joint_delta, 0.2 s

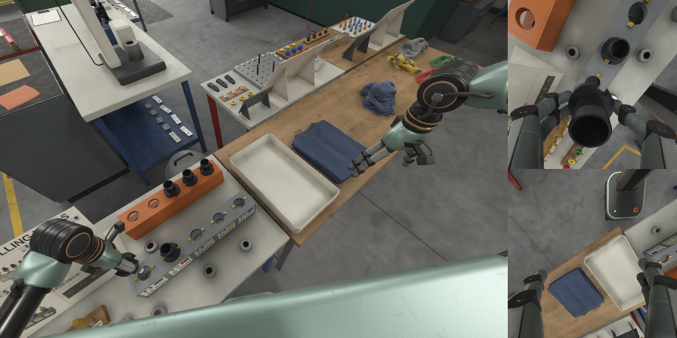R joints -17 117 123 -76 61 123, 393 -394 421, 0 0 -100, 0 100 0, 126, tips 0 -75 146, 12 74 147, -12 74 147. L joints -22 41 129 38 -98 85, 302 332 227, 0 0 -100, -50 -87 0, 54, tips 0 35 145, 12 -36 146, -12 -36 146. Torso joints 924. Base. Camera 124 -10 875, 56 -9 -82, -16 -99 0

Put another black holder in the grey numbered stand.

R502495500496504500500 L489499499494510502485t500465487i500529492m500529492 B500500500
